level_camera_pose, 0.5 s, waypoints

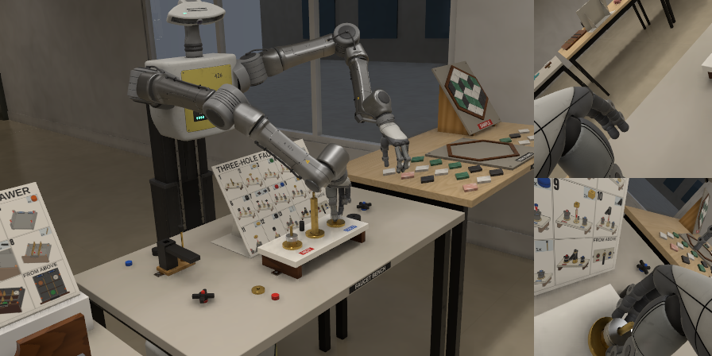R 181 621 1567, 0 100 0, 31 0 95, 30, tips 14 24 134, 26 70 136, 7 71 136, -11 43 71. L 407 546 1791, 0 100 0, -46 0 89, 61, tips 12 -12 134, 25 -90 135, 7 -90 135, -11 -43 71. Base. Camera 717, -2 30 95, 100 6 0
R545655642500600500531500595030t500500500i500500500m500500500r500500500 L602636698500600500454500589061t500500500i500500500m500500500r500500500 B500500500

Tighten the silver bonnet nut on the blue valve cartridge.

R545655641500600500535500594010t506544482i496477491m499480491r500500494 Li500501500
